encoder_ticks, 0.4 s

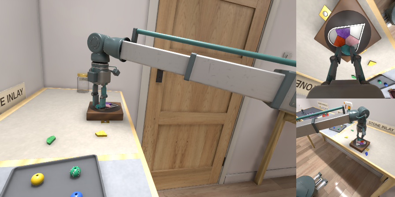R joints 47 96 207 207 0 -96 98, 645 -633 1010, 0 0 -100, -58 81 0, 24. Torso joints 654. Base. Camera 751 -7 1227, -44 -85 -28, -90 43 12
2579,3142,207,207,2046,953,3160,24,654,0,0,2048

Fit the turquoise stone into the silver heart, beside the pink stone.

2579,3140,207,207,2046,956,3159,39,654,0,0,2048
